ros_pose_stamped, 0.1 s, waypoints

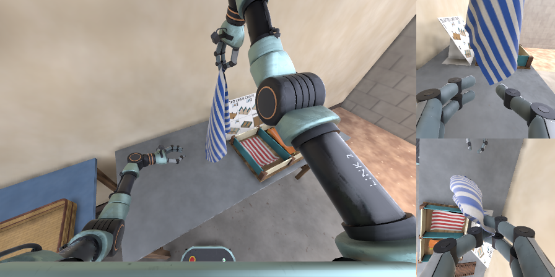R 695 -59 638, 24 14 -96, 70 66 27, 0, tips 0 0 142, 12 3 147, -12 -2 145. L 598 153 206, 45 -84 -31, -88 -47 0, 29, tips 0 24 145, 12 -23 146, -12 -23 147. Base. Head 0 48. Camera 131 1 852, 67 0 -74, 0 -100 0
right_pose: {position: {x: 0.6952, y: -0.0593, z: 0.6377}, orientation: {x: 0.398, y: 0.907, z: 0.113, w: 0.082}}
right_gripper: {position: 0.0000}
right_thumb: {thumb_x: 0.0000, thumb_y: -0.0001, thumb_z: 0.1424}
right_index: {index_x: 0.0115, index_y: 0.0031, index_z: 0.1465}
right_middle: {middle_x: -0.0115, middle_y: -0.0020, middle_z: 0.1450}
left_pose: {position: {x: 0.5982, y: 0.1526, z: 0.2061}, orientation: {x: 0.694, y: -0.415, z: 0.504, w: 0.304}}
left_gripper: {position: 0.0290}
left_thumb: {thumb_x: 0.0000, thumb_y: 0.0235, thumb_z: 0.1455}
left_index: {index_x: 0.0115, index_y: -0.0226, index_z: 0.1463}
left_middle: {middle_x: -0.0115, middle_y: -0.0226, middle_z: 0.1466}
base: {forward: 0.0000, left: 0.0000, turn_left: 0.000}
head: {pan: -0.001, tilt: 0.838}

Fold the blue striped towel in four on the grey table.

right_pose: {position: {x: 0.6950, y: -0.0587, z: 0.6374}, orientation: {x: 0.574, y: 0.807, z: 0.126, w: 0.056}}
right_thumb: {thumb_x: 0.0000, thumb_y: 0.0221, thumb_z: 0.1268}
right_index: {index_x: 0.0115, index_y: -0.0209, index_z: 0.1325}
right_middle: {middle_x: -0.0115, middle_y: -0.0207, middle_z: 0.1326}
left_pose: {position: {x: 0.5983, y: 0.1526, z: 0.2061}, orientation: {x: 0.692, y: -0.421, z: 0.503, w: 0.301}}
left_gripper: {position: 0.0292}
left_thumb: {thumb_x: 0.0000, thumb_y: 0.0248, thumb_z: 0.1454}
left_index: {index_x: 0.0115, index_y: -0.0224, index_z: 0.1462}
left_middle: {middle_x: -0.0115, middle_y: -0.0223, middle_z: 0.1465}
head: {pan: -0.001, tilt: 0.832}
